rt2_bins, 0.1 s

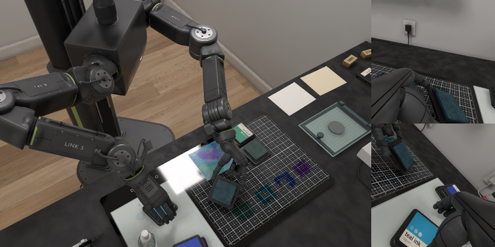R 328 -459 47, 2 5 -100, 86 -50 0, 81, tips 13 -10 103, 18 89 104, 4 90 106, -10 90 102, -24 88 86. L 503 -364 61, -16 -72 -68, -98 22 0, 49, tips 13 3 105, 13 -80 106, 6 -38 52, -9 -36 47, -18 -35 43. Camera 473 -802 863, -13 60 -79, 98 21 0

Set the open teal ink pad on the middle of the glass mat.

0 128 128 146 128 128 128 0 128 128 128 128 128 128 128 128 128 128 128 128 128 128 128 128 130 125 128 128 128 147 128 128 128 128 128 128 128 128 128 128 128 128 128 128 128
